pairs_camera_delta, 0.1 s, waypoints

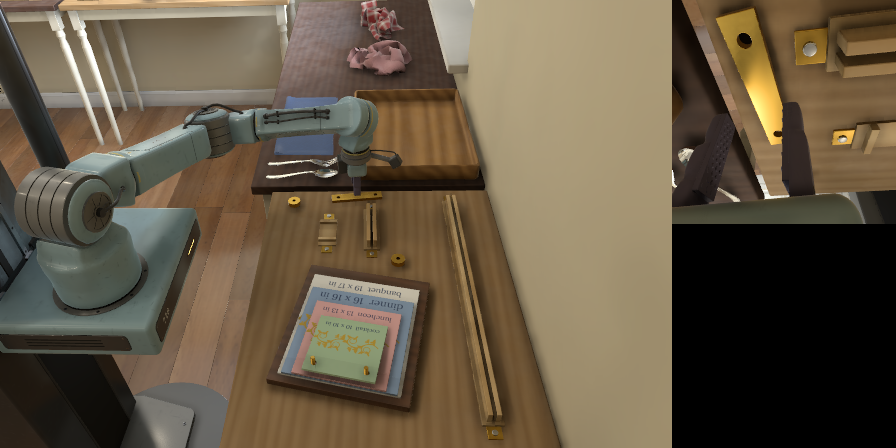R 50 -84 1286, 5 76 65, 8 65 -76, 40. Base. Camera 819, -4 -76 -65

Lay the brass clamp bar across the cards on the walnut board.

position x=+1 y=+4 z=+3 rotation rx=-0.3 ry=+0.6 rz=+0.6 | base forward=+0 left=-1 turn_left=+0.0
